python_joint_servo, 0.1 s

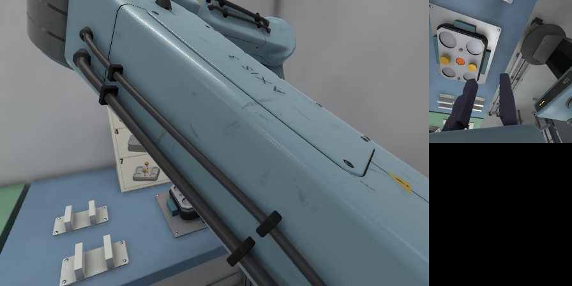R joints -32 61 -90 104 30 101 137, 517 -141 188, -1 1 -100, -86 -51 0, 33. Torso joints 539. Base. Camera 135 170 361, 83 -43 -34, -46 -89 1
arm.servo_j([-0.551, 1.060, -1.576, 1.819, 0.517, 1.768, 2.396])
arm.gripper.move(0.033)
torso.move(0.539)
base.move(0.000, 0.000, 0.000)

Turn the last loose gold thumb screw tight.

finish()
